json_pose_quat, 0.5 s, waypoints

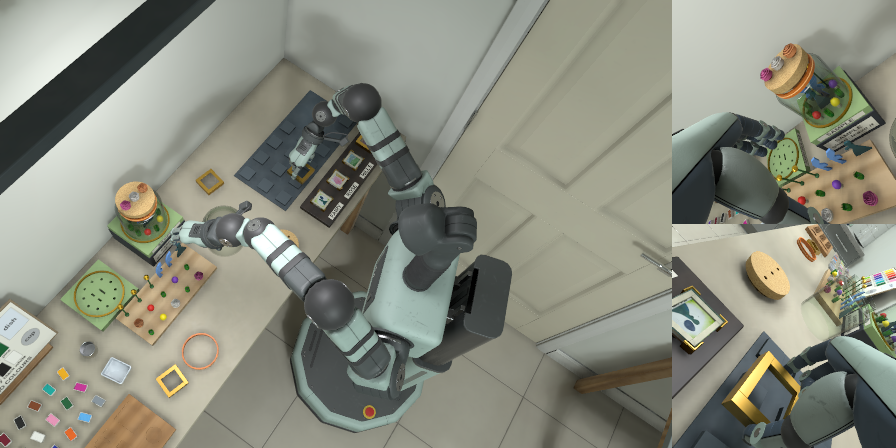R 408 -342 64, 0 1 -100, 37 93 1, 36, tips 13 7 105, 13 74 105, 5 38 53, -8 36 47. L 561 37 266, 0 0 -100, -100 0 0, 81, tips 13 10 103, 18 -89 104, 3 -89 105, -11 -90 102. Base. Camera 278 449 1526, -1 -41 -91, -95 -28 14
{"right": {"position": [0.408, -0.342, 0.064], "rotation": [0.000, -0.187, -0.982, -0.003], "gripper": 0.036, "thumb": [0.013, 0.007, 0.105], "index": [0.013, 0.074, 0.105], "middle": [0.005, 0.038, 0.053], "ring": [-0.008, 0.036, 0.047]}, "left": {"position": [0.561, 0.037, 0.266], "rotation": [0.000, 0.707, -0.707, -0.001], "gripper": 0.081, "thumb": [0.013, 0.010, 0.103], "index": [0.018, -0.089, 0.104], "middle": [0.003, -0.089, 0.105], "ring": [-0.011, -0.090, 0.102]}, "base": [0.000, 0.000, 0.000]}

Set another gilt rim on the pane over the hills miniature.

{"right": {"position": [0.312, -0.421, 0.064], "rotation": [0.001, -0.162, -0.987, 0.000], "gripper": 0.021, "thumb": [0.013, 0.018, 0.104], "index": [0.014, 0.062, 0.105], "ring": [-0.008, 0.035, 0.047]}, "left": {"position": [0.561, 0.036, 0.266]}}
